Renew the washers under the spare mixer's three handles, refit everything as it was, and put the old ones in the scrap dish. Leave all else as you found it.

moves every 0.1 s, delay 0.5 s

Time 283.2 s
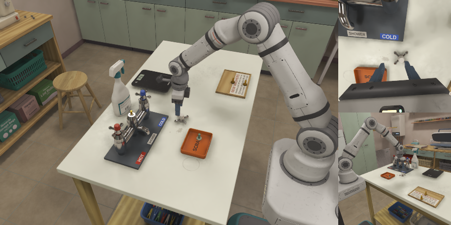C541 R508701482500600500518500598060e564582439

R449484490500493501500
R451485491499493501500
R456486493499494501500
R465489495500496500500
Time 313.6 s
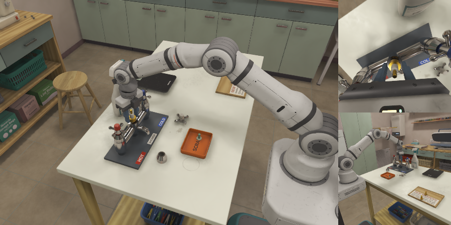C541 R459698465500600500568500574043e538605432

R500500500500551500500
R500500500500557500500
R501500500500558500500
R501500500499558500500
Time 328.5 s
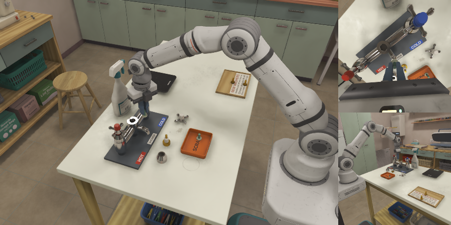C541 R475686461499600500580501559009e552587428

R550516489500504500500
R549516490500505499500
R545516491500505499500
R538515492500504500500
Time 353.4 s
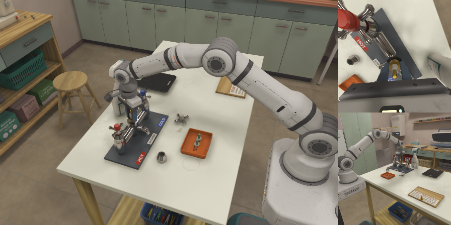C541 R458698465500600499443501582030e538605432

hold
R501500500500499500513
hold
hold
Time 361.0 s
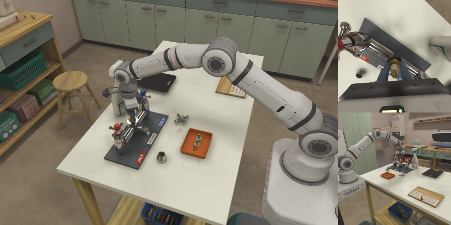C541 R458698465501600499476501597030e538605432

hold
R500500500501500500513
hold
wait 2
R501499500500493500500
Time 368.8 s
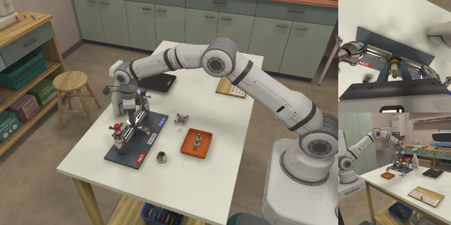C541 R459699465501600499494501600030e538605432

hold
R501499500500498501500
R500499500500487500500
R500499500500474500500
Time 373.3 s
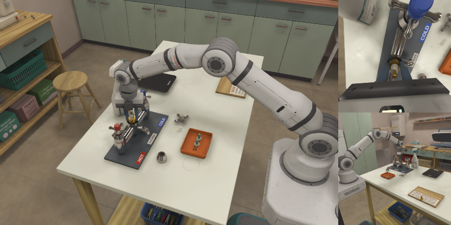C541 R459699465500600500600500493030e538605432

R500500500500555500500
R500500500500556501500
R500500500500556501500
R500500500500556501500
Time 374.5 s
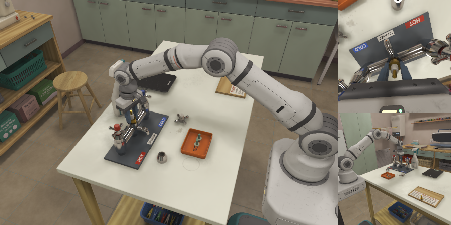C541 R459699465501600500429501430030e538605432

R500500500500555501500
R500500500500555501500
R500500500500554501500
R500500500500547501500
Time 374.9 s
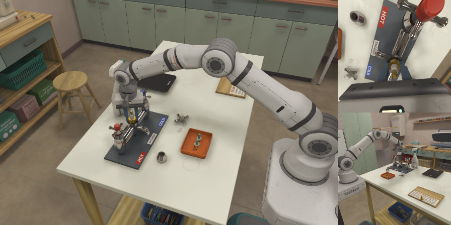C541 R459699465501600500400501502030e538606432

R500500500500537501500
R500500500500526501500
R500500500501517501500
hold
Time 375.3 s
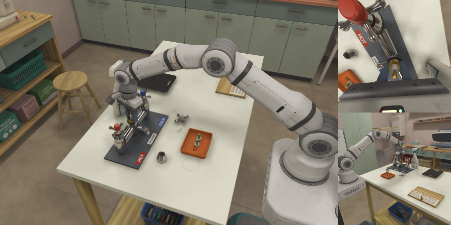C541 R459699465501600499431501573030e538606432

R500500500500503501500
hold
hold
R500500500501501501516
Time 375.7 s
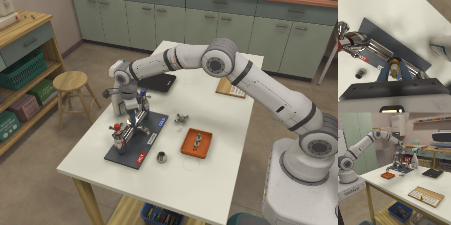C541 R459699465501600499472501596030e538606433

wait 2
R500499500
R500499500500501500500
hold
R500499500
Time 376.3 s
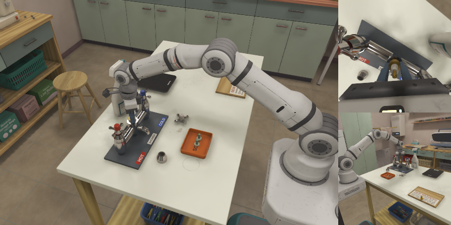C541 R459699465501600499475501597030e538606432

R500491500
R502484500500499500515
R510484499500497500500
R521491497500496500500
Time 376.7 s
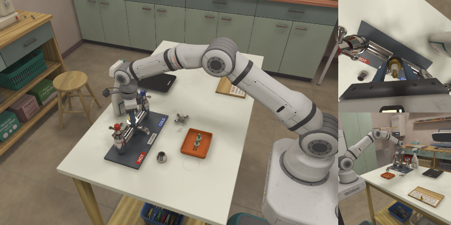C541 R459699465501600500477500597046e538605432

R532498491500495500500
R539504484500494500500
R540508475500493500500
R537509467500493500500
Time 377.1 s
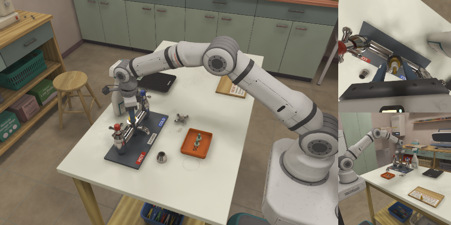C541 R459695465500600500476500597048e538604432

R531509461500492500500
R527509457500492500500
R523512455500492499500
R520515456500493499500
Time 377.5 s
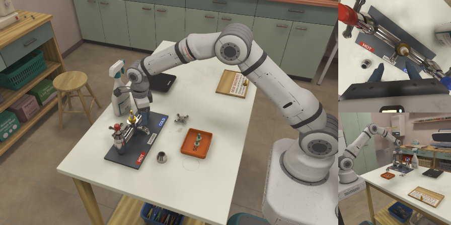C541 R472695460500600500468500595061e546593430

R514522466499493500500
R509526477499494500500
R505524489500495500500
R502517495500497500500
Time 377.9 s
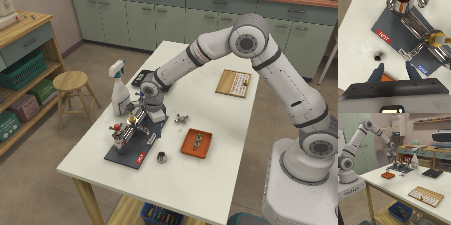C541 R485699444500600500458500591061e553583422

R501508498
hold
R500500500
hold
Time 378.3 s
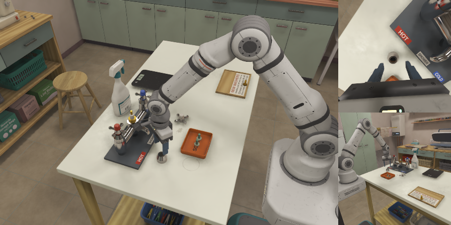C541 R490709431500600500450500586061e553582416

hold
R500507500
R499515500
R499521500
R499522500
R500518500
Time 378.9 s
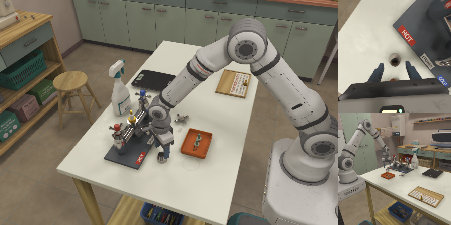C541 R491712430500600500448500585061e550584416

R500513500
hold
R501502500
hold
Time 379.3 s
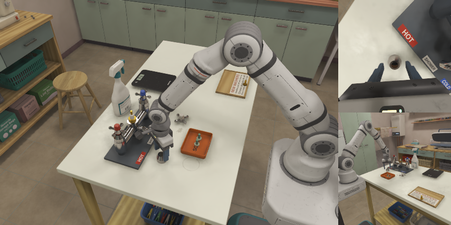C541 R490717430500600500448500586061e548587417

R500500500500500500479
hold
hold
hold
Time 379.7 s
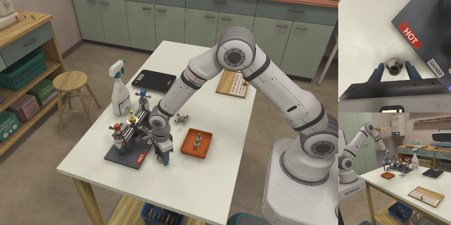C541 R490723430500600500448500586061e544590417

hold
hold
hold
R500499500500500500495
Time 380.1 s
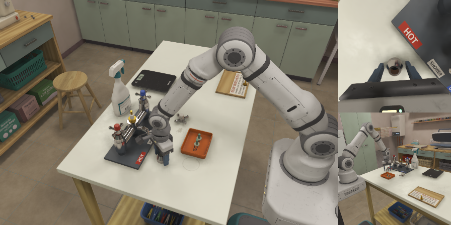C541 R490723430500600500448500586057e544590417

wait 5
R500491500
R500482501
R497469504500501500500
R493462509500502500500
R485457516500503500500
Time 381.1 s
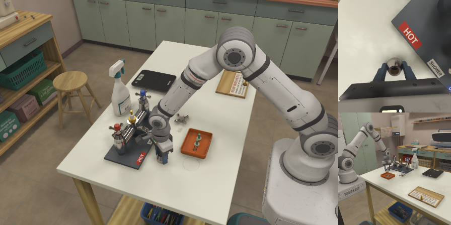C541 R490723430500600500448500586044e544590417

R480458522500504500500
R474461528500504500500
R471465531500504500500
R469469533500503500500
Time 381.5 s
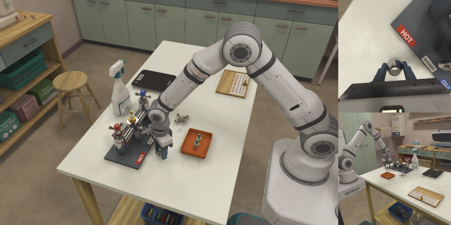C541 R489714431500600500449500586044e548587417

R468471535500503500500
R468472535500503500500
R469473534501503500500
R471479531501503500500
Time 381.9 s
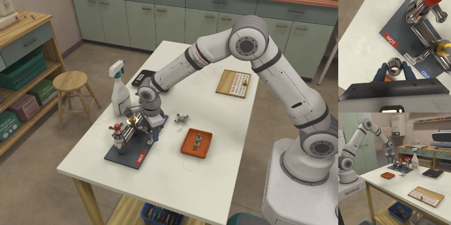C541 R480697441500600500453500589044e552583419

R476488526500503500500
R484501517500503500500
R492509508
R498507502
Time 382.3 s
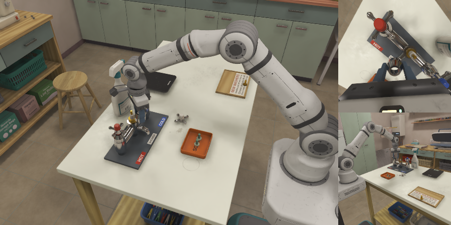C541 R467685456500600499458501591044e548589425

R500502501
R500499501500500501500
R500500500
hold
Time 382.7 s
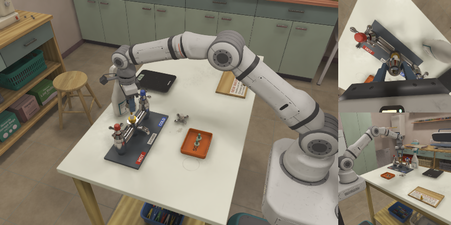C541 R459682465501600499461501592044e542599431

hold
hold
R501507500
R501514499
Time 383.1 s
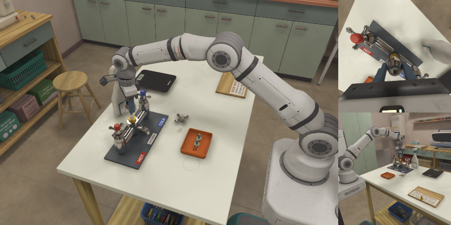C541 R458683465500600500461500592044e541600431

R501520500
R500521500
R501520500
R500518500
R500514500
R500511500
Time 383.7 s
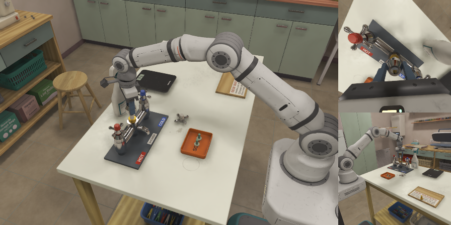C541 R459686465500600500461500592044e540601431

R501508500
R501507500
R500504500
R500502500
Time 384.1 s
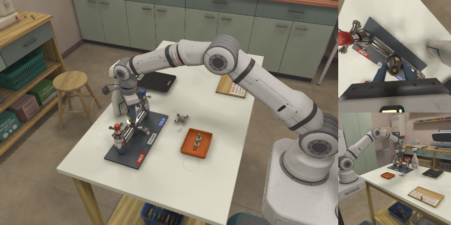C541 R459695465500600500461500592044e539603432

hold
hold
hold
R500500500500500500517
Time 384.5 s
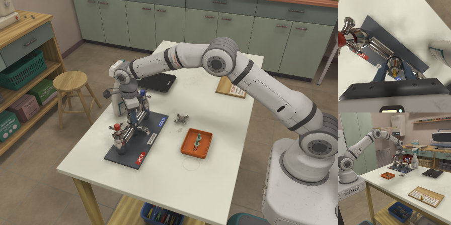C541 R459698465500600500461500592044e538605432

hold
hold
hold
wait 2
R501494500
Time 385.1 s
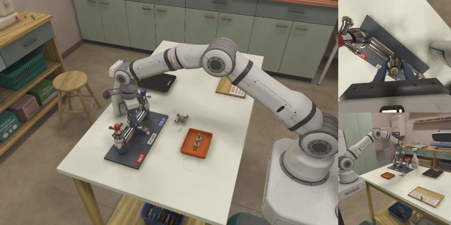C541 R458699465500600500461500592044e538605432

R501484500500501500500
R506477501500505500489
R514475502500509500500
R527484504500513500500
R541498505500515500500
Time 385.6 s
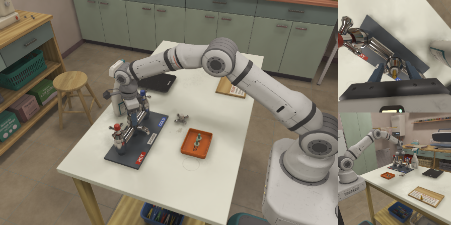C541 R458699465500600500461500592061e538605432

R550512507500516500500
R552518510500515500500
R552521513500515499500
R551522517500516499500
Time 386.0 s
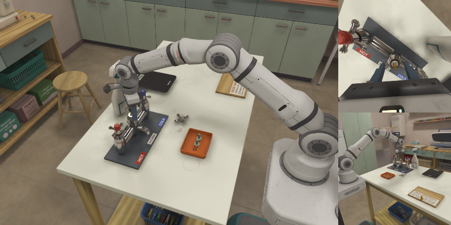C541 R461692466500600500468500595050e541600432

R549522521500516500500
R547522526500515500500
R542521530500514500500
R536520532500512499500
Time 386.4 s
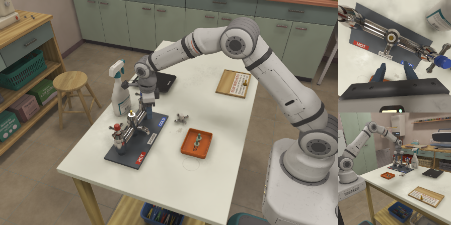C541 R480694468500600500489500599050e551589432

R527516528500510499500
R517510521500507500500
R509504513500504500500
hold
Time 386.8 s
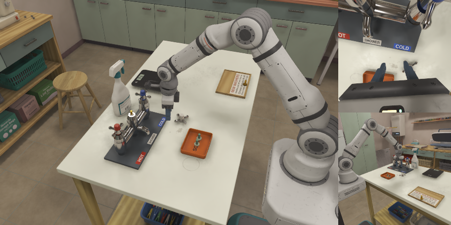C541 R500704477500600500511500599050e559585438

hold
R500500500
R500500500
hold
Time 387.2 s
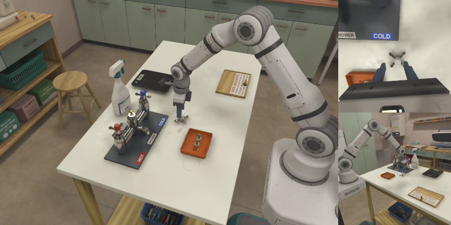C541 R512710488500600499526501597050e563586446

hold
R500508500
R500517500501500500500
R500524500
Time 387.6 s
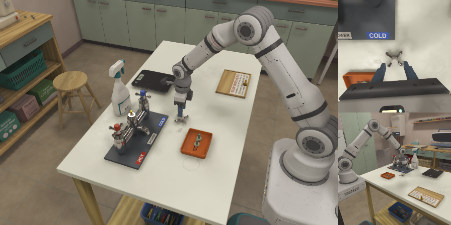C541 R513711489500600499527500596050e563587446

R499523500
R500519500
R500514500
hold
R500502500
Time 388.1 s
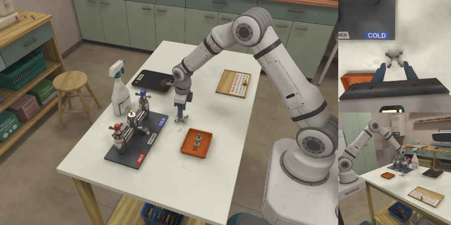C541 R513714489500600500527500596050e561589447

hold
R500500500500500500468
hold
hold
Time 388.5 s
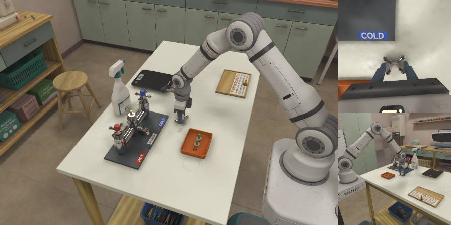C541 R513722489501600500527500596050e558593450

hold
hold
hold
hold
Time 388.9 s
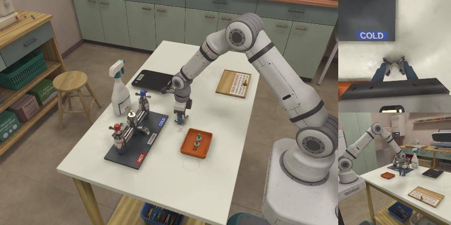C541 R513723489500600500527500596047e558594450

hold
R500491500500499500500
R500481499500498500500
R497469497500495500500
R492462492500491500500
R482459485500488500500
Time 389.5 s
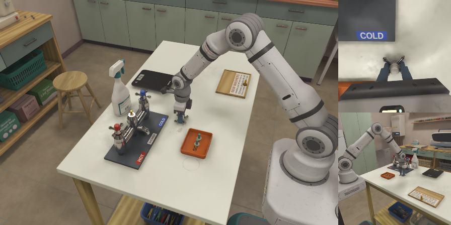C541 R513723489500600500527500596031e558594450

R474461478500486500500
R468467472500486500500
R464473469499486500500
R461477469499486500500
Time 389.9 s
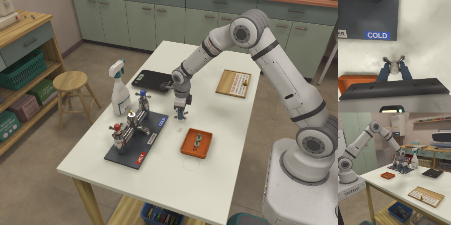C541 R512714488500600500522500598031e560590448

R459478470500486500500
R457479473500486500500
R455478478500486500500
R452479484500487500500
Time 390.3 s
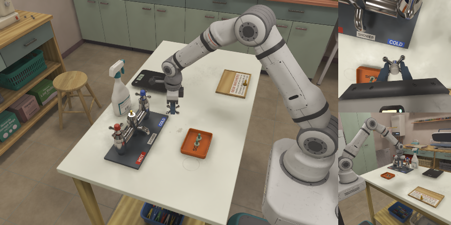C541 R501699479500600501503499600031e561583439

R451480490500488501500
R455483496499489501500
R462487502500491500500
R474496503500493500500
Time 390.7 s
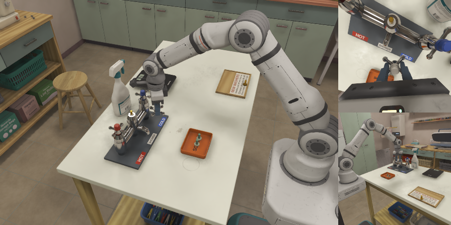C541 R483690467501600500482500598031e556584432

R486504502500494500500
R495505501
hold
R500500500
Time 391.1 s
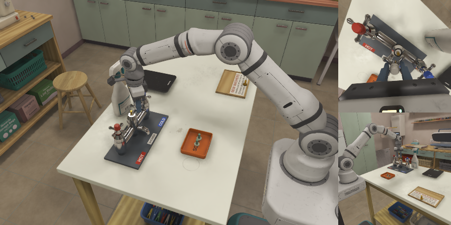C541 R464682464500600500466500594031e546593430

hold
hold
hold
hold
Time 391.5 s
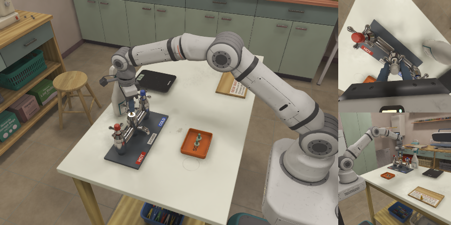C541 R458683465501600500460500592031e541600431

R501502500
R501504500
R501505500
R501505500
R501505500
R500505500
R500505500
R500505500
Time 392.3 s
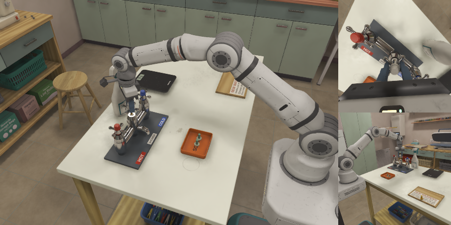C541 R459684465501600500460500592031e541600431

R500505500
R500505500
R500505500
R501505500
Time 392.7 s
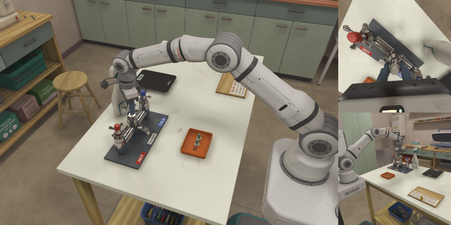C541 R459686465501600500460500592031e540601431

R501508500500500500500
R501510500
R501512500
R501514500
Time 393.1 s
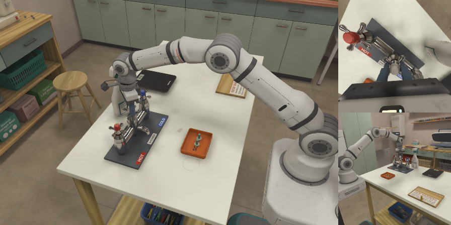C541 R459689465501600500460500592031e540602431

hold
hold
R500509500
R500505500
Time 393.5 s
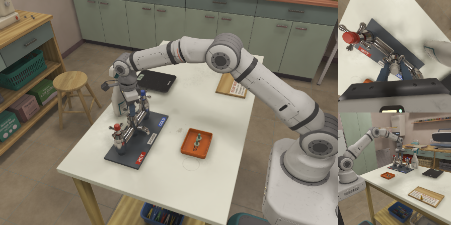C541 R459689465499600500460499592031e540601431

R500501500
R500499500
R500498500
hold
hold
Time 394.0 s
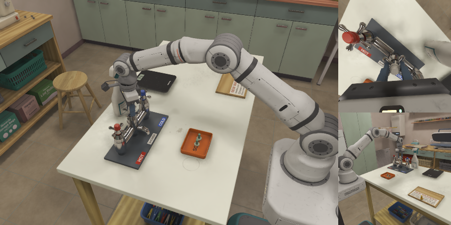C541 R459689465500600500460500592031e540602431

hold
hold
R500498500500500500519
hold
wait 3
